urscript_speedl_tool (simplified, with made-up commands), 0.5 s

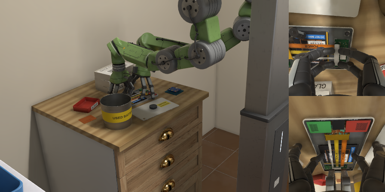R -72 715 1604, -22 96 -19, 65 0 -76, 126, tips 19 -89 138, 18 90 139, -18 47 148, -18 -44 148. L -147 710 1539, 0 100 0, -76 0 -65, 6, tips 18 10 130, 18 -12 130, -18 -12 130, -18 10 130. Base. Camera 1628, -2 41 91, 100 6 0

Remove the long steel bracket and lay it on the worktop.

right: speedl(in_tool([-0.006, -0.003, -0.050, 0.00, 0.00, 0.00]), a=5)
right: rq_move(1)
right: set_thumb([0.000, 0.000, 0.000])
right: set_index([0.000, 0.000, 0.000])
right: set_middle([0.000, 0.000, 0.000])
right: set_ring([0.000, 0.000, 0.000])
left: speedl(in_tool([-0.004, 0.063, 0.008, 0.00, 0.00, -0.36]), a=5)
left: rq_move(255)
left: set_thumb([0.000, 0.000, 0.000])
left: set_index([0.000, 0.000, 0.000])
left: set_middle([0.000, 0.000, 0.000])
left: set_ring([0.000, 0.000, 0.000])
set_base([0.000, 0.000, 0.000])
